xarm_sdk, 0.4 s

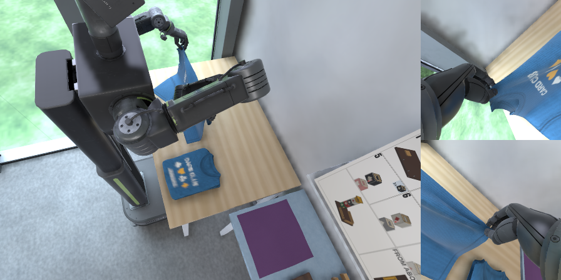R 338 -2 995, 5 0 -100, 100 -1 5, 0, tips 15 38 101, 19 51 105, 4 51 105, -10 45 102, -23 46 92. L 343 432 996, 5 0 -100, -100 1 -5, 0, tips 15 -38 102, 19 -51 106, 4 -49 105, -11 -43 103, -24 -45 92. Base. Camera 110 -511 1803, 22 42 -88, 94 -32 9
right.set_servo_cartesian([338.5, -1.7, 995.4, 177.2, 0.1, 89.4])
right.set_gripper_position(3)
right.move_thumb(15.1, 38.2, 101.4)
right.move_index(18.9, 51.1, 105.2)
right.move_middle(3.8, 51.1, 105.2)
right.move_ring(-10.5, 44.9, 102.5)
right.move_little(-23.4, 46.5, 91.9)
left.set_servo_cartesian([343.5, 431.6, 996.3, -177.1, -0.2, -90.8])
left.set_gripper_position(0)
left.move_thumb(15.4, -38.3, 102.0)
left.move_index(18.9, -51.4, 106.0)
left.move_middle(3.6, -48.7, 105.1)
left.move_ring(-10.8, -43.2, 102.6)
left.move_little(-23.6, -44.8, 91.6)
base.move(0.0, 0.0, 0.0)

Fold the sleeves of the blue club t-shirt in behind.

right.set_servo_cartesian([338.2, -0.8, 995.9, 177.2, 0.1, 89.4])
right.set_gripper_position(5)
right.move_thumb(16.1, 58.1, 90.3)
right.move_index(16.9, 34.1, 98.1)
right.move_middle(3.7, 42.2, 101.1)
right.move_ring(-10.4, 45.5, 102.4)
right.move_little(-23.3, 47.3, 91.9)
left.set_servo_cartesian([343.2, 432.5, 996.4, -177.1, -0.2, -90.7])
left.set_gripper_position(2)
left.move_thumb(17.0, -59.2, 89.8)
left.move_index(16.7, -32.0, 97.9)
left.move_middle(3.9, -40.4, 101.1)
left.move_ring(-10.7, -42.9, 102.5)
left.move_little(-23.5, -44.8, 91.7)
base.move(-0.2, 0.1, 0.0)
